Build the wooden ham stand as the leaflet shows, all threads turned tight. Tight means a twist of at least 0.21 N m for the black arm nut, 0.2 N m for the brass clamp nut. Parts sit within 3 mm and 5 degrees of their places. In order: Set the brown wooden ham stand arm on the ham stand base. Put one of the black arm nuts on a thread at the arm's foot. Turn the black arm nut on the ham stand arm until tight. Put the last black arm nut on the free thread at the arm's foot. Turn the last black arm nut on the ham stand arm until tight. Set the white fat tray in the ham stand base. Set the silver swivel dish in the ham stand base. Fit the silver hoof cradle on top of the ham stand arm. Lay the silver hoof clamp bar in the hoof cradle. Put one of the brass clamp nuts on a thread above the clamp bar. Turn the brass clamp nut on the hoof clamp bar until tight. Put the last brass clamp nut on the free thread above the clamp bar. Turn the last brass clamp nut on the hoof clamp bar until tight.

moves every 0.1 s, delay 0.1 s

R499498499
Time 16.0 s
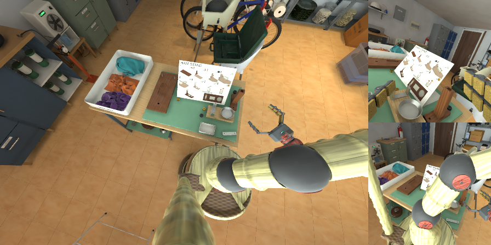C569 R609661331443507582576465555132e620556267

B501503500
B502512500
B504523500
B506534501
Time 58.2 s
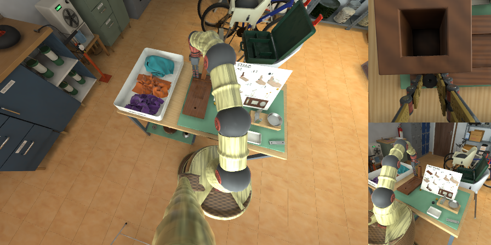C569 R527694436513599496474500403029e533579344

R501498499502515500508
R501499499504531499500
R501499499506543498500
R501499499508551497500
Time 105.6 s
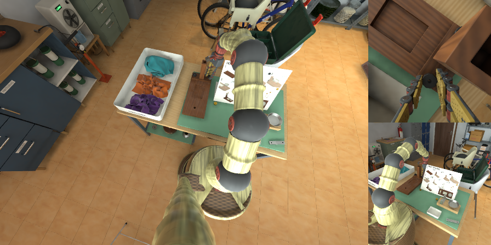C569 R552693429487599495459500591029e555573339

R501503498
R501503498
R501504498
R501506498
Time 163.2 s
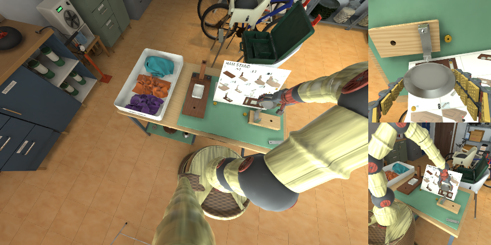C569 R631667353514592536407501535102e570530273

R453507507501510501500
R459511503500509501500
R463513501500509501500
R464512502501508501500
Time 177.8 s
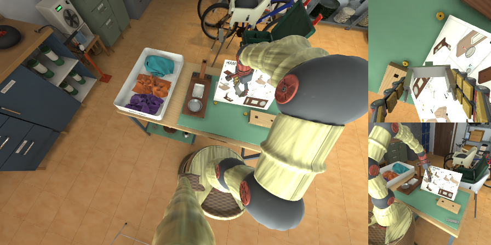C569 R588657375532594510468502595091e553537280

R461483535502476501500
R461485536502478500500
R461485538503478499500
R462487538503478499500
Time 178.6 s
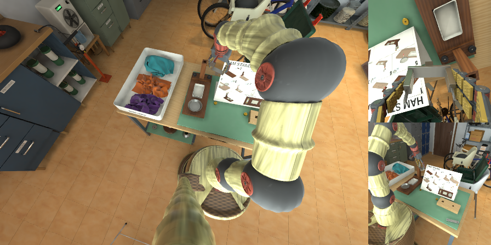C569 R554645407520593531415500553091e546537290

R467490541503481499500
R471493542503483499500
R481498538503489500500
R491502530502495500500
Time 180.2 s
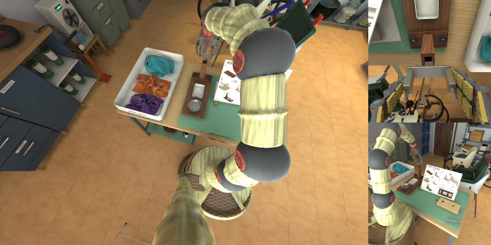C569 R537643434511591540403501524091e542545307

hold
R502500498
R502502498
R502503498
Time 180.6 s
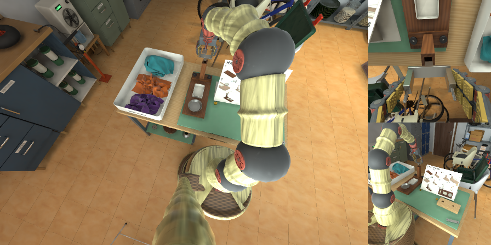C569 R537644434511591540403501524091e542545307

R502503498
R502504498
R502503498
R502503499
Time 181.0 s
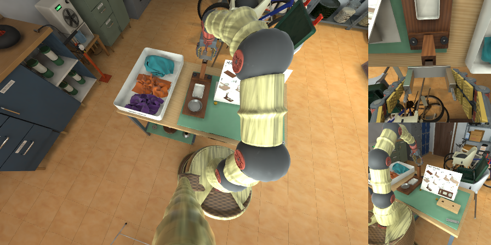C569 R538647433511591540403501524091e542545307

R501503499
R501503499
R501504499
R501506499
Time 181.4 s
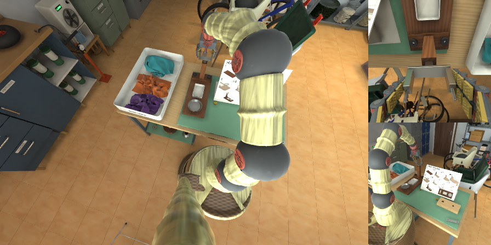C569 R538648434511591540403501524091e542546309

R501503499
R501501499
R501502499
R501504499
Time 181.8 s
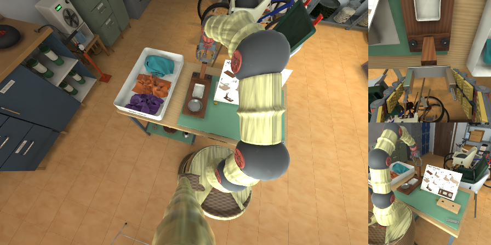C569 R538651433511591540403501524091e542547309

R501503500
R501503500
R501503499
R502504499
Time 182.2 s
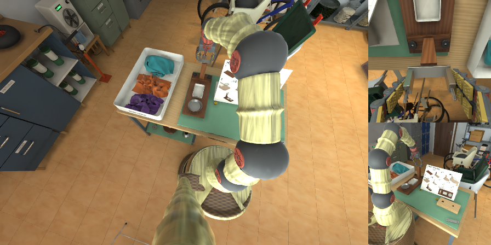C569 R538653434511591540403501524091e542548310

R501498499
hold
hold
hold
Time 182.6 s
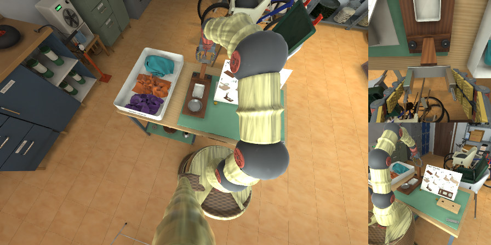C569 R538653433511591540403501524091e542548310

hold
hold
R502498500500500500515
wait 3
R501499498
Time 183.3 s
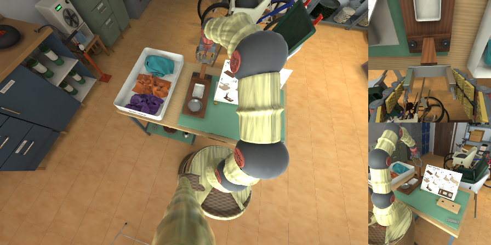C569 R538653434510591540403501523096e542548310

hold
hold
hold
hold
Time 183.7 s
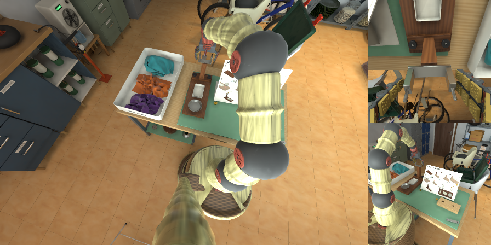C569 R538654434511591540403501524106e542548310

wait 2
R501497497
hold
R500497498
hold
R501498499
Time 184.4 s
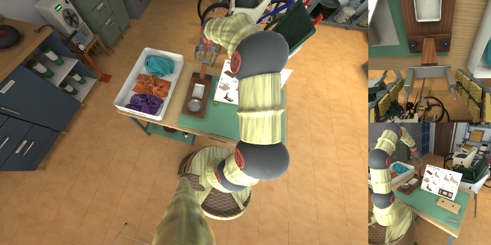C569 R538653433511591540403501524106e542547309

R501494497
R499481491
R497467485
R497459481
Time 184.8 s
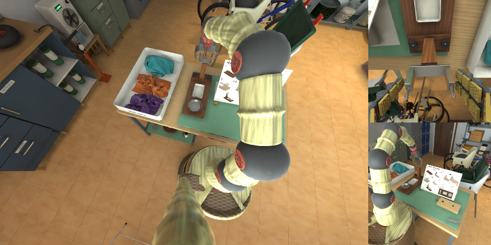C569 R538650432511591540403501524106e542546307

R500461479499501501460
R510471476498505503460
R522484472497510505460
R534499468496516507500
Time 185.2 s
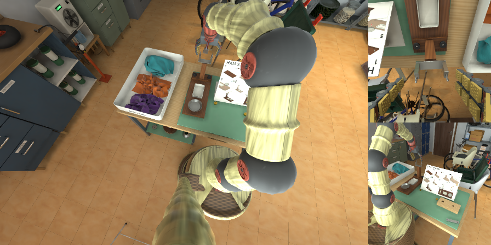C569 R538635424510591539404499526106e543538297

R540509465495520507500
R541513463494521506460
R540512463494521505460
R541512463495521505460
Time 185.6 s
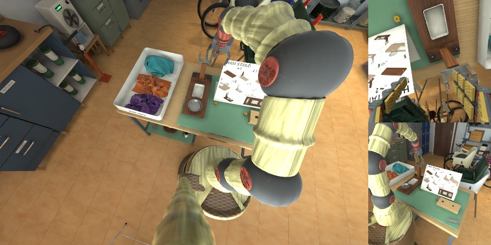C569 R553638409510595531415492552091e548535289

R541513463495521505460
R541513463494522505500
R541513463494522505500
R541513463494521505500
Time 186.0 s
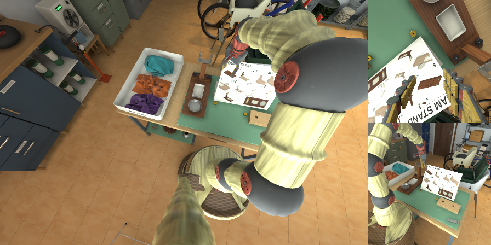C569 R571644393510597520436491577055e553534284

R540513463494521505500
R540512463495521505500
R540512463495521505500
R541512463494521505500
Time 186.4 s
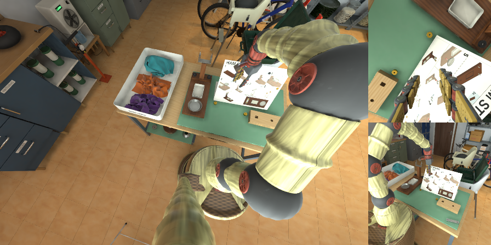C569 R588650377506599510465493593042e558533281

R541511464494520504500
R540508466496517503500
R538507467497512502500
R535513465
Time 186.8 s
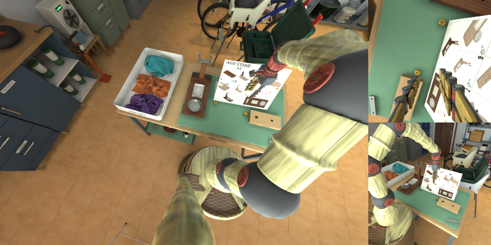C569 R605655362501600502494498600042e564534279

R534520463
R533524463500500499500
R532525463
R532524463
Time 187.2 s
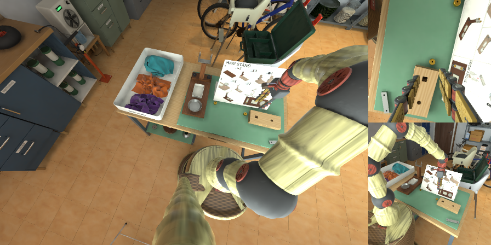C569 R620664347499600501499499600042e569535277

R532525463
R533525463
R532525463
R532524463
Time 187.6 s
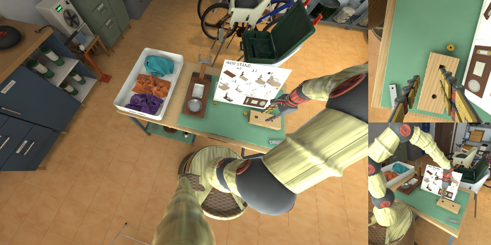C569 R634675331499600501499499600042e576538275

R532524464
R532524464
R532524463
R532524463
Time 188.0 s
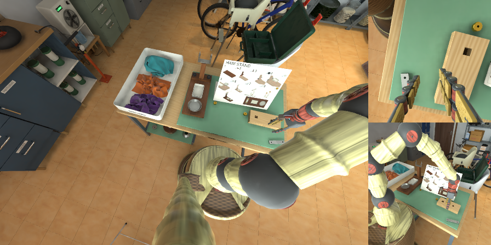C569 R648686315499600501499499600042e587543274

R531523465
R525519471
R518513480
R508505490
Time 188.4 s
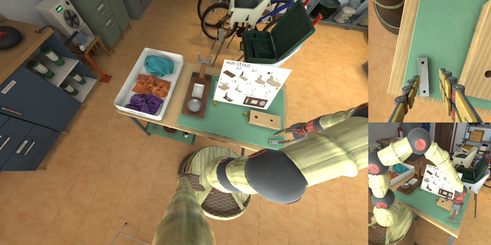C569 R660697300498600501499499600042e597549271

hold
hold
hold
R500499500
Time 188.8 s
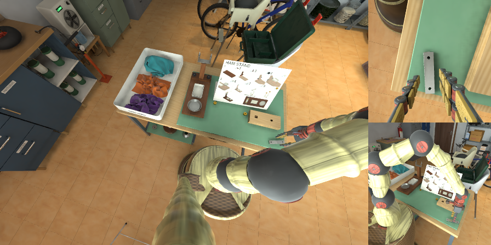C569 R662698298499600501499499600042e599550271

hold
R499499500
hold
hold
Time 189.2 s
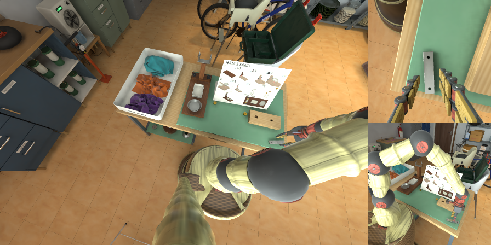C569 R662699298500600501499499600042e599550271

R499498500
hold
R499499499500500500492
R498505499
R498515498
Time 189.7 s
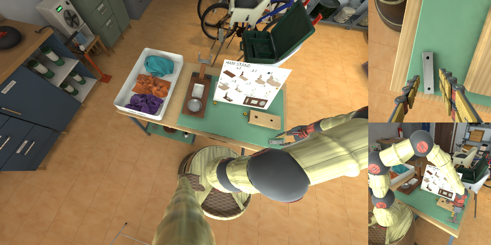C569 R662699298500600500499500600042e599550271

R498518498
R498514499
R498507499500500499500
hold
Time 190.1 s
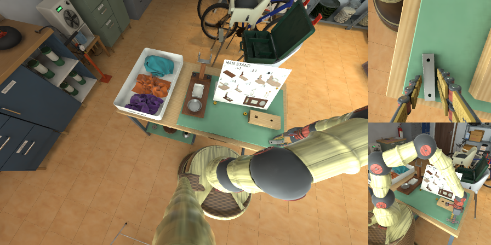C569 R662706298499600500499500600034e603554272

hold
R499498499500500500466
hold
hold
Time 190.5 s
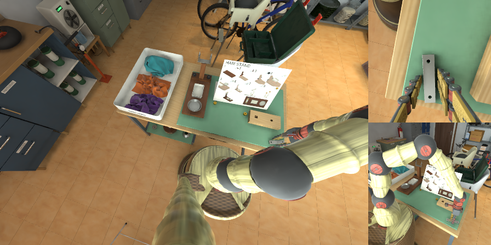C569 R662706298500600500499500600034e603554273

hold
hold
hold
hold
hold
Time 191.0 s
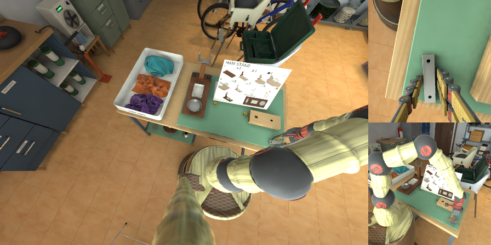C569 R662706298500600500499500600029e603554273

hold
hold
hold
hold
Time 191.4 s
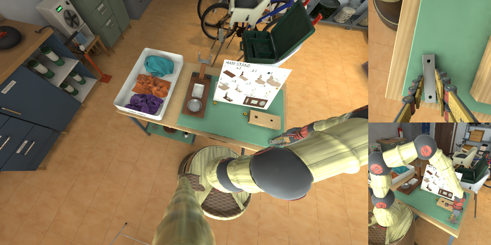C569 R662706298500600500499500600023e603554273

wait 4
R499498499
hold
hold
R498484500
R497471503
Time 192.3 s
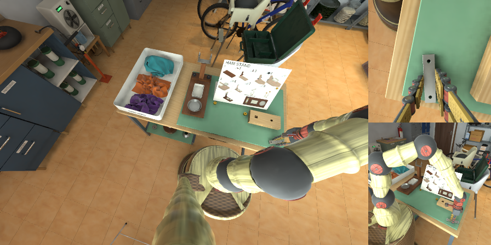C569 R662706298500600500499500600023e603554273

R494464514501501499500
R489465526503502499500
R486464535504502499500
R485464538504502499500
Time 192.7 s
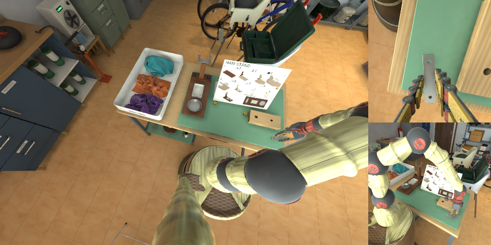C569 R659693304501600502500498600023e594547272

R484463539504502499500
R484463540505502499500
R484463539505502499500
R485463539505502499500
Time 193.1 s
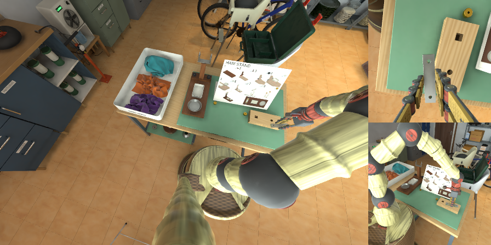C569 R653678321504600507503493600023e584540273

R485463540505502499500
R485463540505502499500
R481464539505502499500
R478466539505502499500
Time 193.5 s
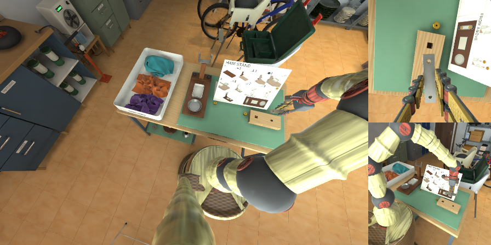C569 R647663339507599513506486599023e576536273

R472469537505503499500
R467473536505504499500
R461479533506504499500
R457484530506504499500
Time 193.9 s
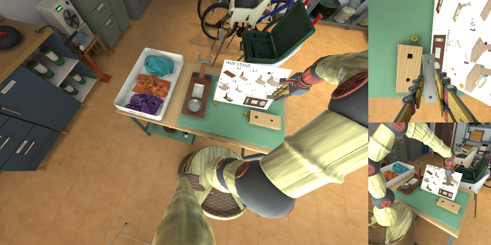C569 R636650355510598519510480597023e568532272

R453488526506504500500
R451490524506504500500
R451490523504504500500
R452487524503504501500
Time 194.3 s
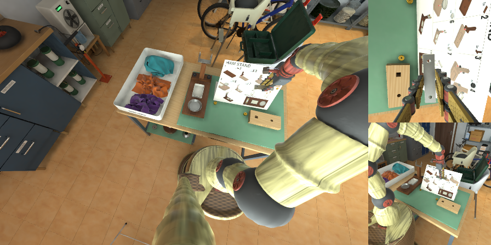C569 R616645368513596526516472595023e560530269

R454482525501503501500
R457477525500502502500
R461472525498501503500
R463469525496501503500
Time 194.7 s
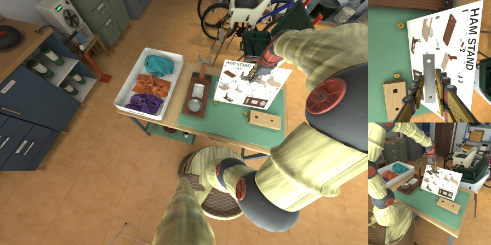C569 R597638379515595527521470593023e556529270

R463471527495500503500
R461477529494500504500
R458486530494500504500
R456495530494500503500
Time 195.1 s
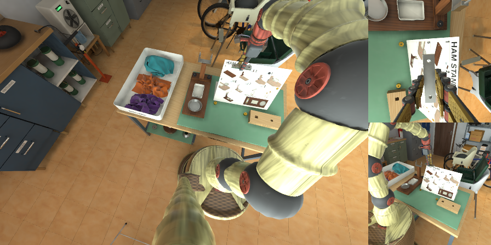C569 R580626391511597520523478595023e554529279

R456503528494499503500
R456508527495499504500
R456512527495500504500
R456513527495500503500
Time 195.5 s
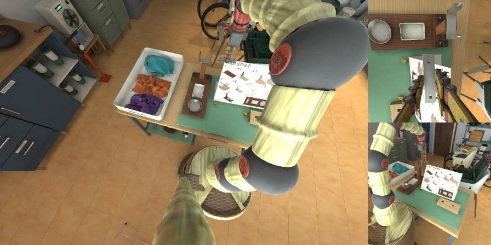C569 R561627404507599510523488597023e551534295

R457513526495500503500
R458512525496500503500
R465510521497500503500
R475507515498500503500
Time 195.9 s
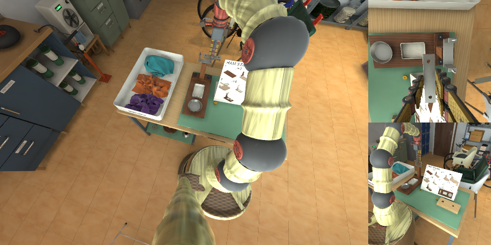C569 R541633416503600502524497597023e545543311

R488503507499500502500
hold
hold
Re499510507
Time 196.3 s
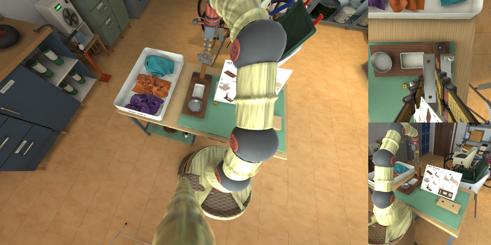C569 R534636420501600499524500597023e543547317

hold
hold
hold
hold
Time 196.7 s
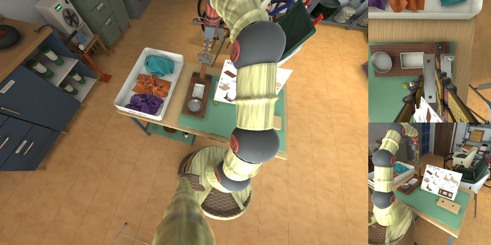C569 R534636421501600500524500597023e543548317

R502497498
R503497498
hold
hold
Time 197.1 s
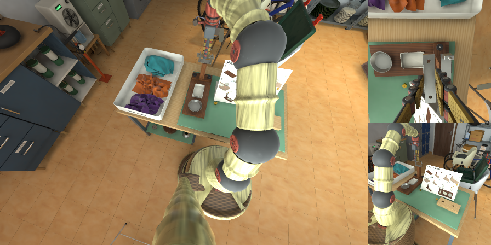C569 R535636421501600500524500597023e543547317

hold
R503499507
R506500517
R507501522
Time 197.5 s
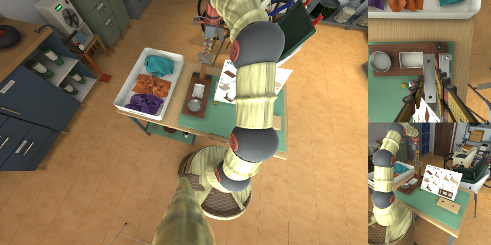C569 R535636423501600500524500597023e543548319

R507501522
R506501517
R504501511501499500500
R503500504
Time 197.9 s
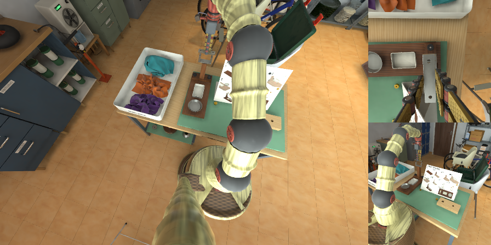C569 R538637432501600499523501597023e544555326

hold
R501498498
hold
hold
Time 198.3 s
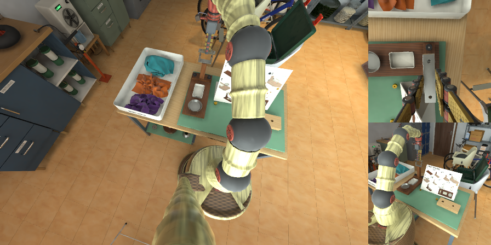C569 R538638433501600500523500597023e544556328

hold
hold
R500498499
hold
hold
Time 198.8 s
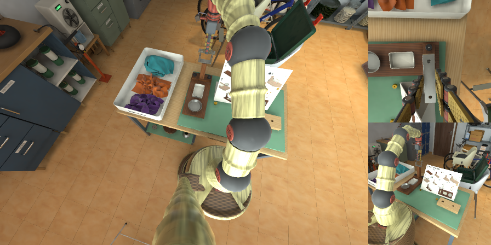C569 R538638433501600500523500597023e544557328

hold
R502499498
R501501498
R501503498
R501504498
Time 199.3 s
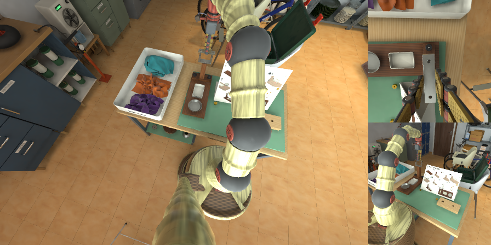C569 R538638433501600500523500597023e544557328

R501504498
R501503498
R501503498
R501503498
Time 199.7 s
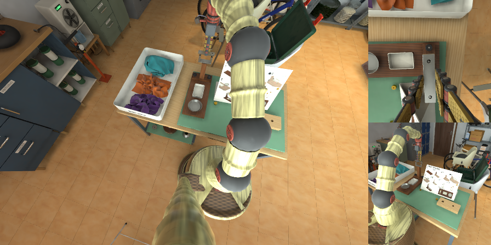C569 R538641433501600500523500597023e544557328

R501503499
R501503499
R501503499
R501503498
